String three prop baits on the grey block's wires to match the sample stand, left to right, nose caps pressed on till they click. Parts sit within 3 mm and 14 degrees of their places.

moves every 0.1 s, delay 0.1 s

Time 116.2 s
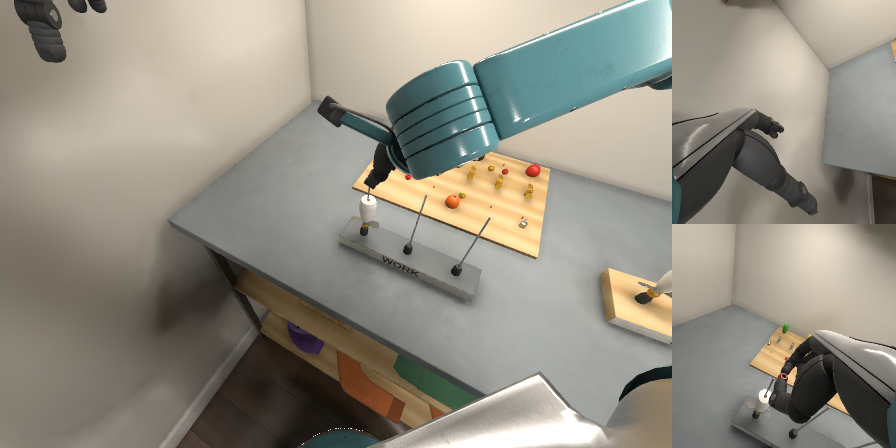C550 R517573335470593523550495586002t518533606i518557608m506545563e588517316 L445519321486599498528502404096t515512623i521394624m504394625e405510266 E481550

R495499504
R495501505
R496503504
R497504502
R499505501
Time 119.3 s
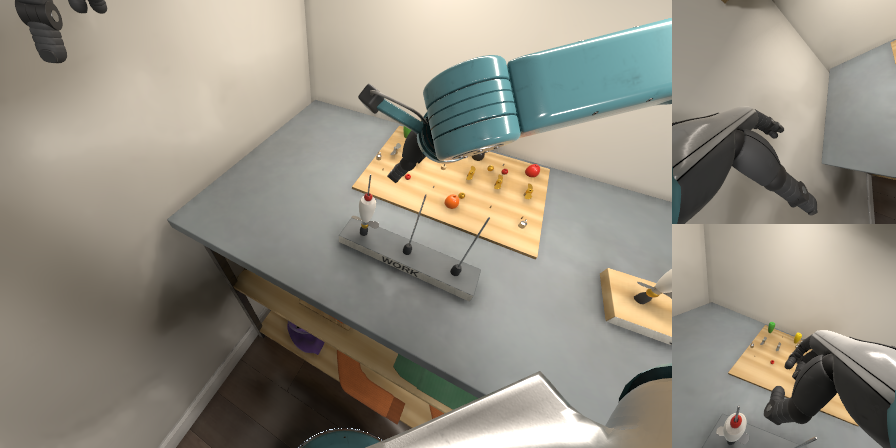C550 R530576344473593526561495579019t517523606i517571608m506543573e598522311 L445520321486599499528502404096t515512623i521394624m504394625e405510266 E481550

R525512516500519500500
R524510517500519500500
R525512516500519499500
R524511516501519500500
R524511516501519500500
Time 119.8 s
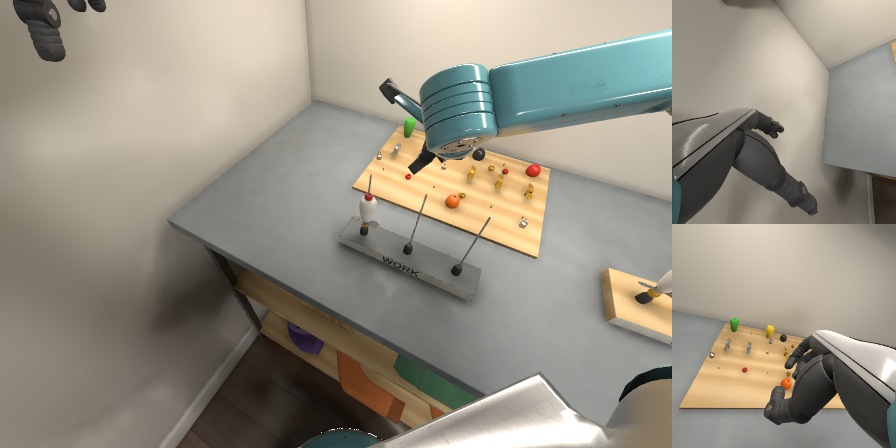C550 R544582353484593534584495554019t517523606i517571608m506544574e600524311 L445519321486599498528502404096t515512623i521394624m504394625e405510266 E481550

R524511516500519500500
R524511516500519500500e496503503
R524511516500519500500
R525511517500519499500
R525511517500519499500
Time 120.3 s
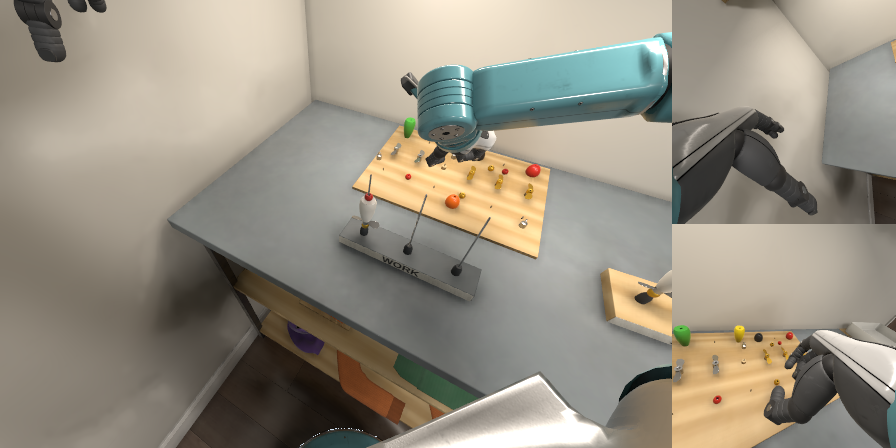C550 R557588362496593537597495523019t517523606i517571608m506544574e599527312 L445519321486599498528502404096t515512623i521394624m504394625e405510266 E481550

R524511516500518500500
R524511516500518500500
R524511517500519500500
R524511517501519500500e490503506
R524511517501518500500
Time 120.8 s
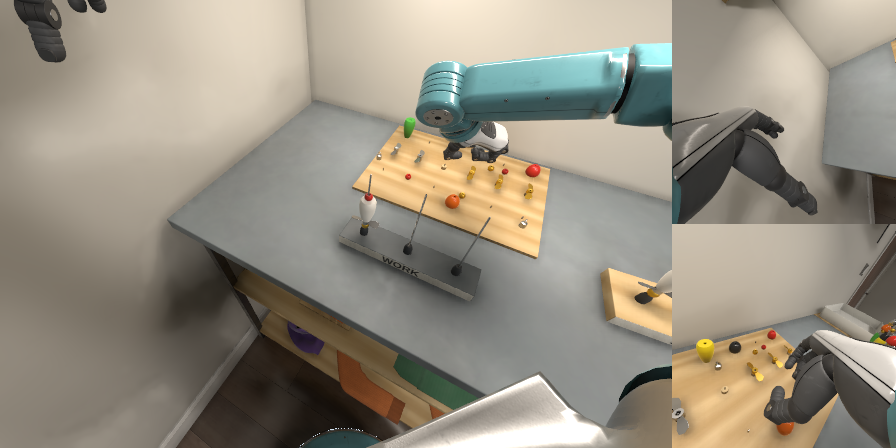C550 R570594371509593536599495488019t517523606i517571608m506544574e596531315 L445519321486599498528502404096t515512623i521394624m504394625e405510266 E481550

R525512516500518500500
R526514516500518500500
R528515516500516499500
R527518511500511499500
R524520505501505500500
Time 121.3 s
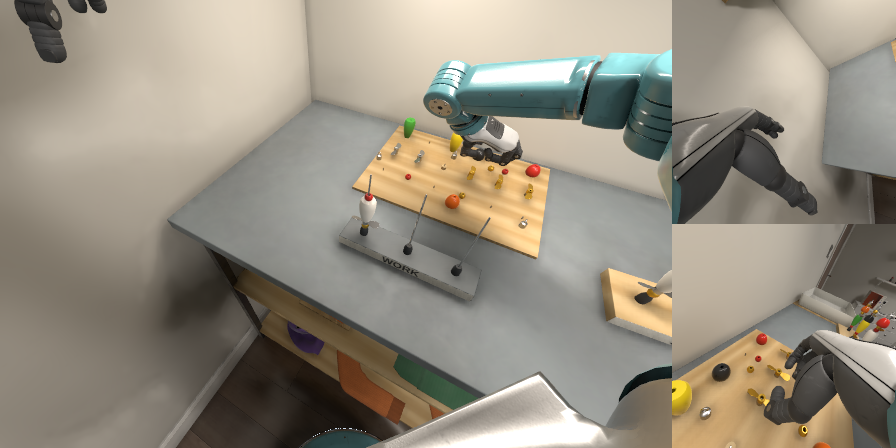C550 R584601379520593531591495458019t517523606i517571608m506544574e590536318 L445520321486599498528502404096t515512623i521394624m504394625e405510266 E481550

R517516500
R510511498
R505507497500500500500
R502505498
R501502499
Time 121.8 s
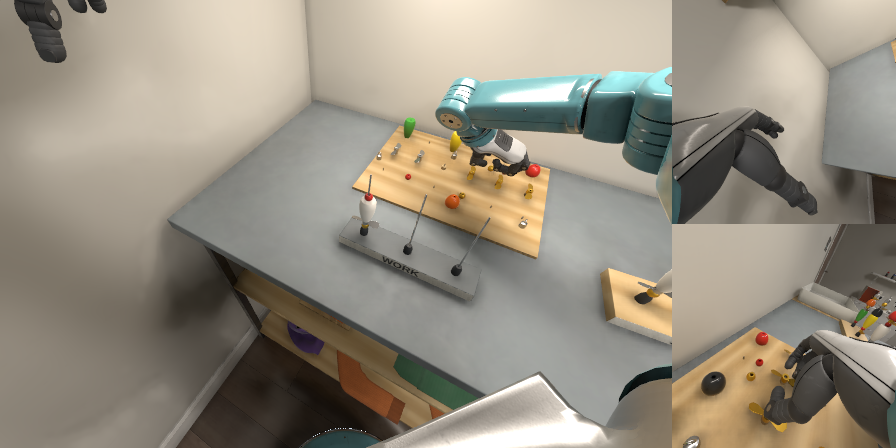C550 R591608379521593532590495456019t517523606i517571608m506544574e592540317 L445520321486599498528502404096t515512623i521394624m504394625e405510266 E481550

hold
hold
hold
R506506495t500505500i500495500
R513512489
R514515489i500495500
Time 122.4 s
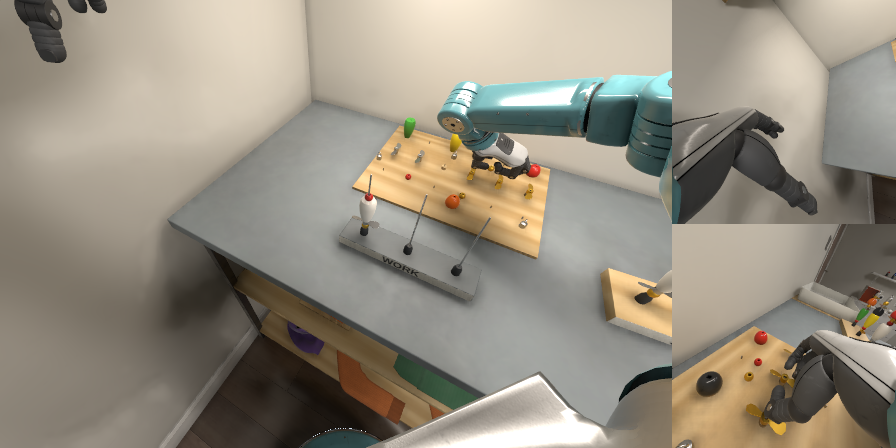C550 R593610377521593532590495456016t517525606i517568608m506544574e593540317 L445520321486599498528502404096t515512623i521394624m504394625e405510266 E481550

R509515493i501495500
R504511497t501501500i501495500e500501500
R501507499t501502500i501495500
Rt500503500i500495500
Rt500504500i500495500
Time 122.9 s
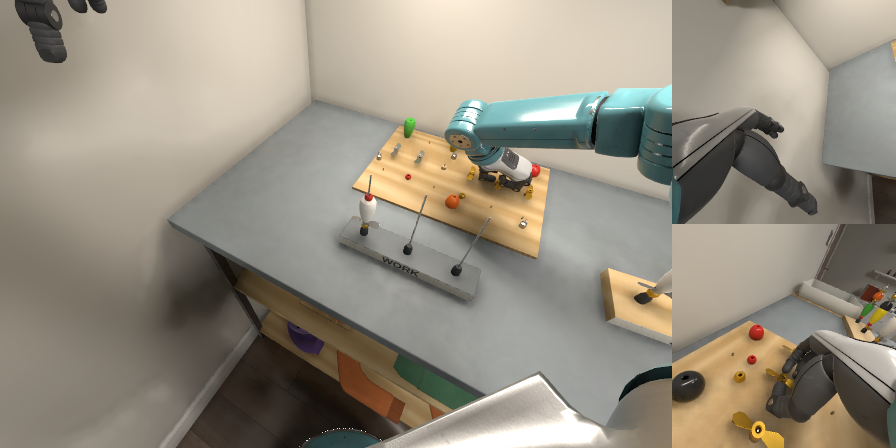C550 R596615375521593532590495456008t518529606i518561608m506544574e596542315 L445520321486599498528502404096t515512623i521394624m504394625e405510266 E481550

Rt500504500i501495500
Rt500504500i501495500
R500496500t500501500i500499500
R500491499t500501499i500498498
R499485499t501503498i501496497m500500497
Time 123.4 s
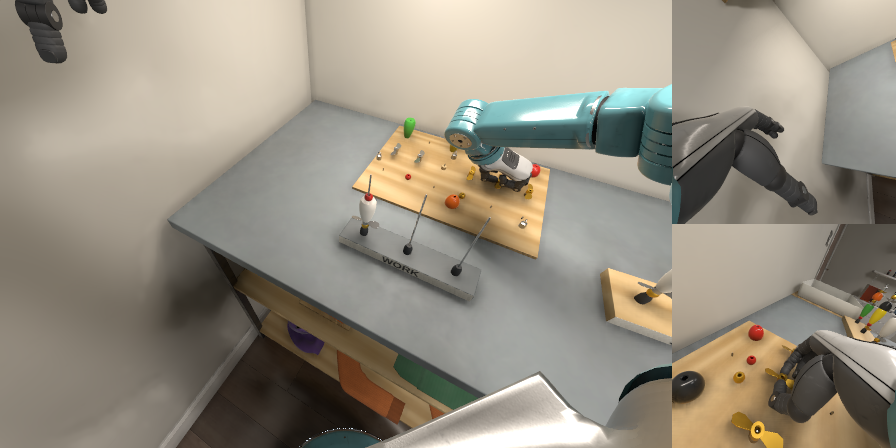C550 R596614375521593532590495456003t517532607i519557609m506544574e596542315 L445520321486599498528502404096t515512623i521394624m504394625e405510266 E481550

R496479498t501505497i501495496
R489471494500497500500i501495497m500500497
R482467490500493500500t500505498i501493497m500500497
R477469489500488500500m500500497
R475474491500484500500m500500497
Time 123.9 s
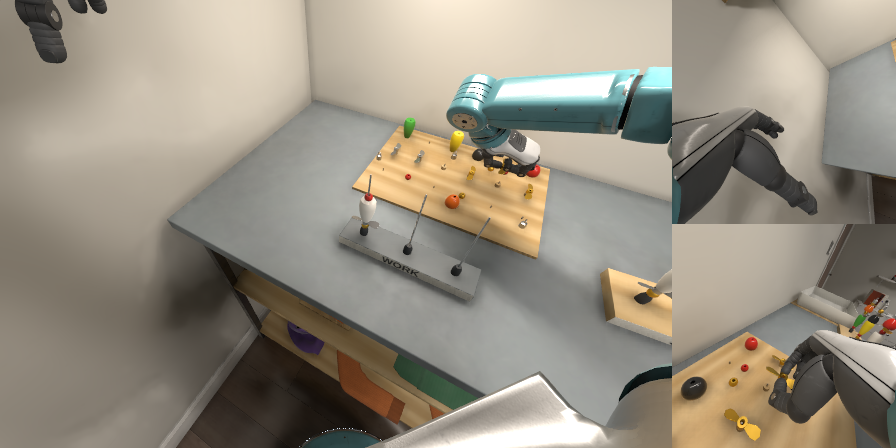C550 R590601372518593533593495463001t518534606i519556608m506544569e599537313 L445520321486599498528502404096t515512623i521394624m504394625e405510266 E481550

R473477493500481499500m500500497e506487495
R472477494499481500500e504487496
R472477494499481500500m500500497e502488497
R472477495500481500500
R472478494500481500500
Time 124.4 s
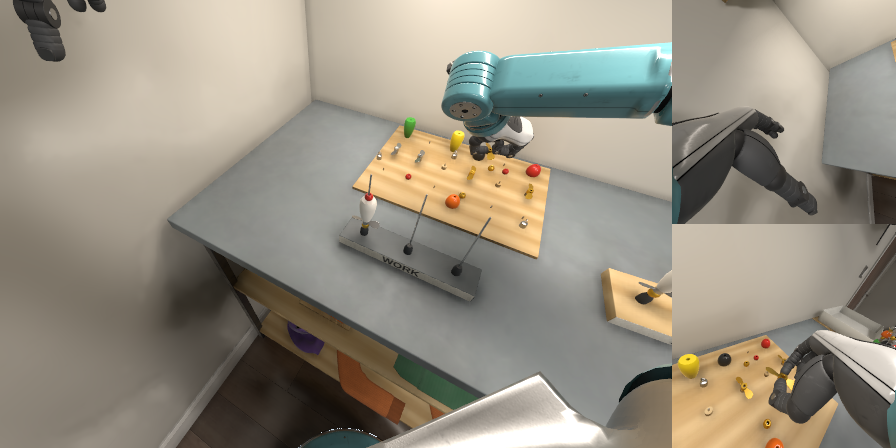C550 R576588368507593537600495495001t518534607i519556608m506544565e603530310 L445519321486599498528502404096t515512623i521394624m504394625e405510266 E481550

R472478494500482500500m500501498
R472478493500482500500
R471479492500481500500
R471482490500481500500
R471484488500481500500e499491498
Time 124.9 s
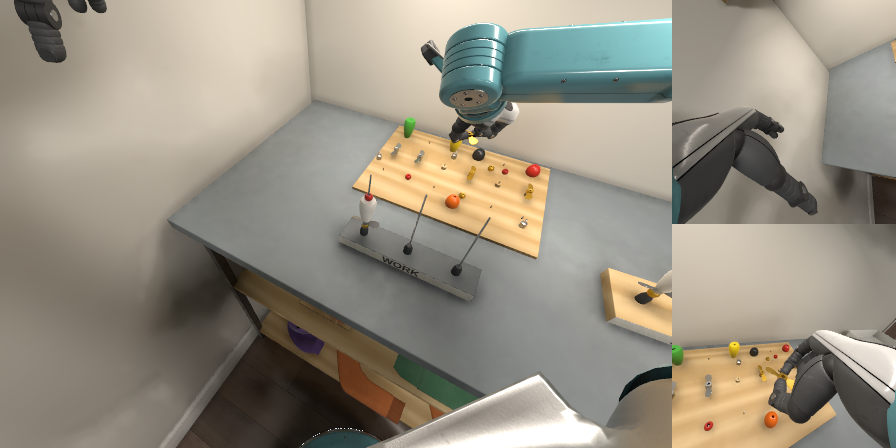C550 R560577364494592538595494529002t518534607i519556608m506545563e603526309 L445519321486599498528502404096t515512623i521394624m504394625e405510266 E481550

R470487485499481501500e499490498
R470489483499481501500
R470491482500481500500
R471494480500481500500
R471496479500481500500
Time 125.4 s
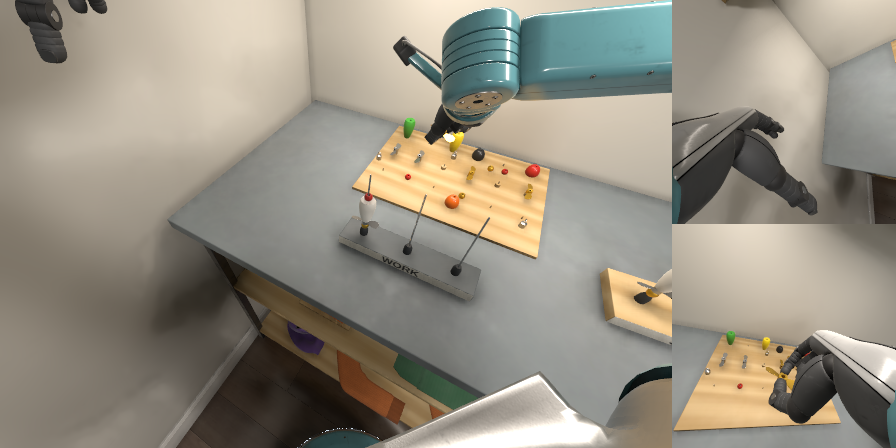C550 R544571355482593533580494560002t518534607i519556608m506545563e603522308 L445520321486599498528502404096t515512623i521394624m504394625e405510266 E481550

R471497478500481501500e496494500
R471498477499481500500
R472498476499482500500
R470498476500482500500
R469499476500484501500
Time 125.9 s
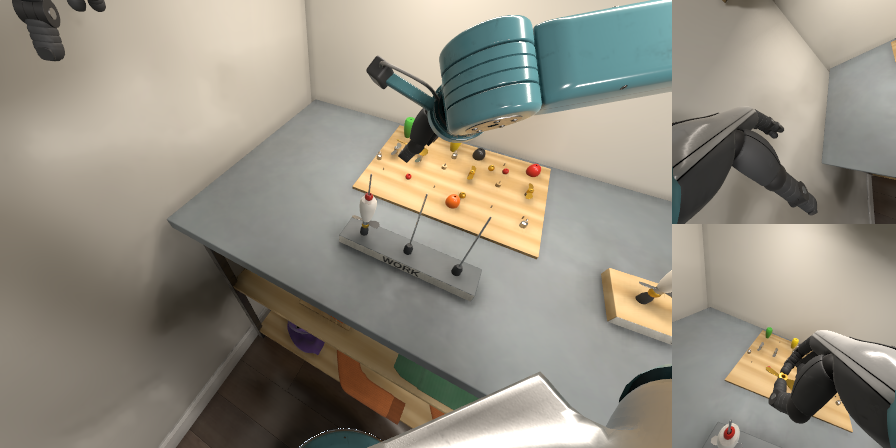C550 R529569343472593525555494583002t518534607i519556608m506545563e601519309 L445519321486599498528502404096t515512623i521394624m504394625e405510266 E481550

R471502480500489501500
R476506486499495500500e477493511
R486509495499498500500
R497509502
R502507504
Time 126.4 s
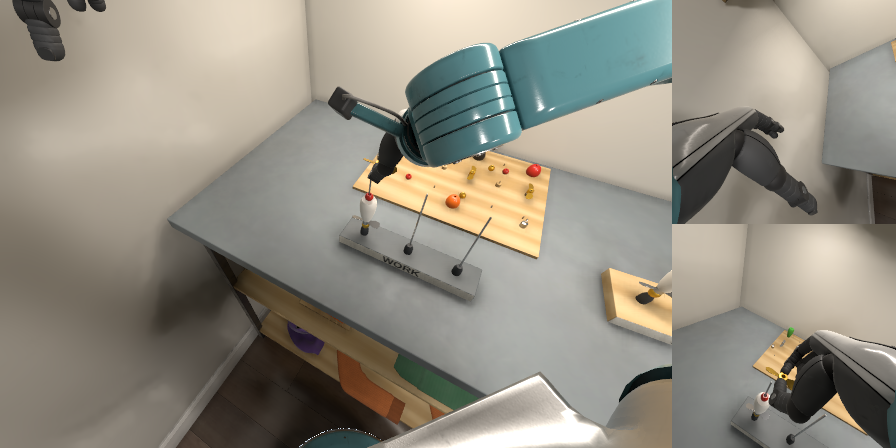C550 R517571335469593520543495590002t518534607i519556608m506545563e592517313 L445519321486599498528502404096t515512623i521394624m504394625e406509266 E481550

R502505503
hold
hold
hold
R497500500501498500500
R494501501501496500500
